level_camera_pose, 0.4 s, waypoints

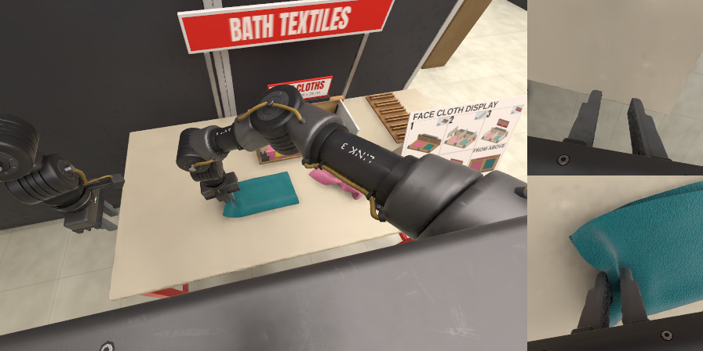R -119 695 340, 15 99 4, 96 -16 25, 12. L -393 549 206, 0 100 0, 27 0 -96, 30. Base. Head -12 58. Camera 721, 0 85 53, 100 0 0
R470674335515599504596484525012 L402637302500600500527500404030 B500500500 E500500

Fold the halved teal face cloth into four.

R481658338494600498597506525007
